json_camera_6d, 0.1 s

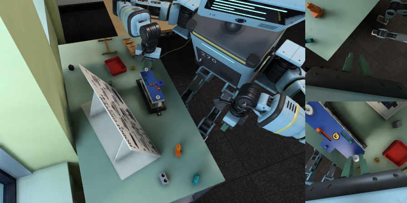R -30 -168 1045, -9 59 80, -98 -19 3, 18. L 305 102 879, -9 58 81, 64 -60 49, 19. Base. Camera 874, 9 -58 -81
{"right": {"position": [-0.030, -0.168, 1.045], "rotation": [-0.168, 0.782, -0.600, -0.981, -0.190, 0.027], "gripper": 0.018}, "left": {"position": [0.305, 0.102, 0.879], "rotation": [-0.766, -0.560, 0.315, 0.637, -0.595, 0.490], "gripper": 0.019}, "base": [0.000, 0.000, 0.000]}

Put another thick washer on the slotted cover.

{"right": {"position": [-0.030, -0.167, 1.047], "rotation": [-0.169, 0.781, -0.601, -0.981, -0.191, 0.027], "gripper": 0.010}, "left": {"position": [0.305, 0.102, 0.879], "rotation": [-0.766, -0.561, 0.314, 0.637, -0.596, 0.489], "gripper": 0.019}, "base": [0.000, 0.000, 0.000]}
